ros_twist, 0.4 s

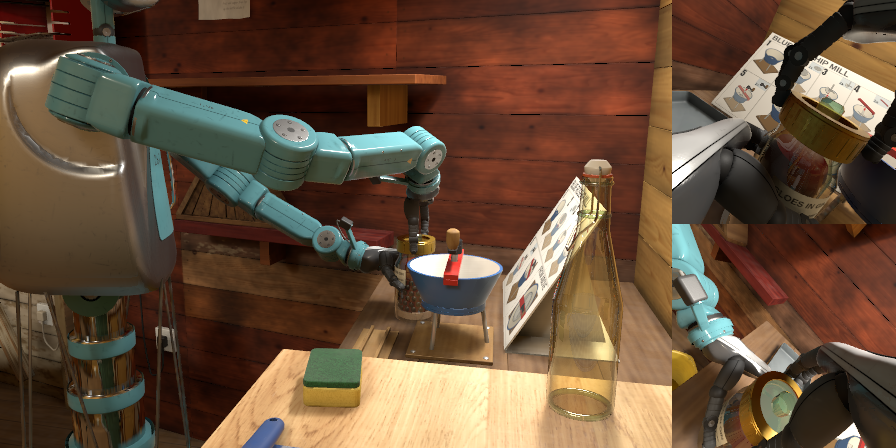R 628 -63 161, 0 0 -100, 42 91 0, 78, tips 16 0 125, 21 93 125, 4 93 125. L 630 -69 76, 26 -90 -34, -96 -28 0, 74, tips 16 -3 125, 21 -91 126, 4 -93 126. Base. Camera 219 -1248 462, 20 96 -21, 98 -20 -1

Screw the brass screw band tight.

right_twist: {linear: {x: 0.000, y: 0.001, z: 0.000}, angular: {x: -0.01, y: 0.01, z: -0.40}}
right_gripper: {position: 0.073}
right_thumb: {thumb_x: 0.000, thumb_y: 0.009, thumb_z: 0.000}
right_index: {index_x: -0.001, index_y: 0.001, index_z: 0.000}
right_middle: {middle_x: 0.001, middle_y: -0.004, middle_z: 0.000}
left_twist: {linear: {x: 0.000, y: 0.000, z: 0.000}, angular: {x: 0.00, y: 0.00, z: 0.00}}
left_gripper: {position: 0.059}
left_thumb: {thumb_x: 0.000, thumb_y: 0.000, thumb_z: 0.000}
left_index: {index_x: 0.000, index_y: 0.000, index_z: 0.000}
left_middle: {middle_x: 0.000, middle_y: 0.000, middle_z: 0.000}
cmd_vel: {linear: {x: 0.000, y: 0.000}, angular: {z: 0.000}}
